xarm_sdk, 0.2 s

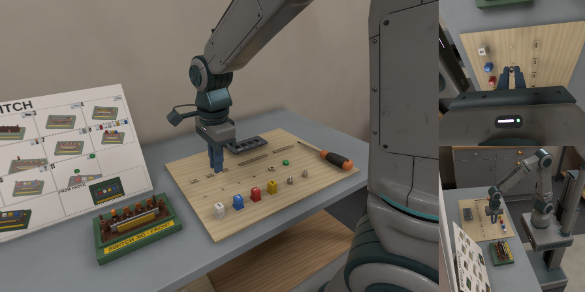R 441 65 945, 0 0 -100, 100 0 0, 11. Camera 14 280 1270, 77 -41 -49, -49 -87 -4
arm.set_servo_cartesian([440.7, 65.2, 944.9, 179.8, 0.1, 89.8])
arm.set_gripper_position(86)

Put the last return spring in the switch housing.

arm.set_servo_cartesian([440.7, 117.0, 944.3, 179.8, -0.2, 89.8])
arm.set_gripper_position(0)
